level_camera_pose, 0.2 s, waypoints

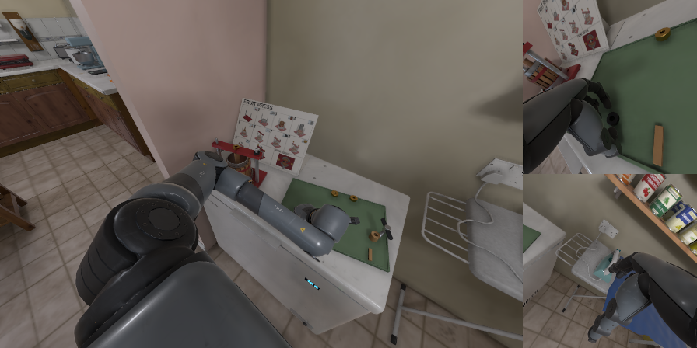R 586 228 -47, 0 100 0, 67 0 75, 96, tips 17 -13 122, 29 106 123, 6 107 125, -18 107 121. L 162 579 339, 1 100 0, 28 0 -96, 21, tips 17 -20 108, 26 -72 109, 6 -43 74, -13 -40 67. Base. Head 42 43. Camera 592, 0 69 73, 100 0 0
R646557238500600500567500575096t500500500i500500500m500500500r500500500 L541645335501600500528500404021t500500500i500500500m500500500r500500500 B500500500 E500500

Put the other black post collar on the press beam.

R646557239 L541646335500600500527500404022
